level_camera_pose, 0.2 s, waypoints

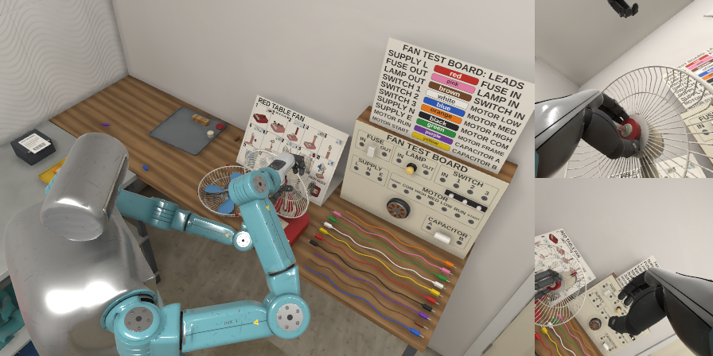R 87 811 800, 43 85 30, 38 -47 79, 34, tips 15 23 125, 21 71 125, 4 71 126. L 63 1015 988, 63 -1 78, 22 96 -16, 39, tips 15 -20 124, 21 -74 126, 4 -74 125. Base. Camera 1281, 2 71 70, 100 -2 0
R522703450543585530538453579034t500500500i500500500m500500500 L516754497563499578522596484039t500500500i500500500m500500500 B500500500

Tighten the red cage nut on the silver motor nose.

L516754497563499578502600499024t501488498i499511498m500506499
